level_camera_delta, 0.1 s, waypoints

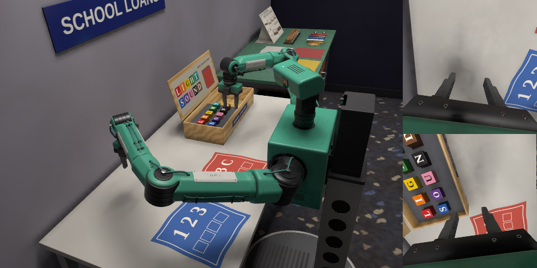R 96 752 1504, 0 100 1, 85 0 -52, 50. L -342 808 1108, 0 100 0, 90 0 -43, 60. Base. Camera 961, -4 52 86, 100 7 0

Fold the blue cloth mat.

R499498482499490500500 L500500500500500500500 B500500500
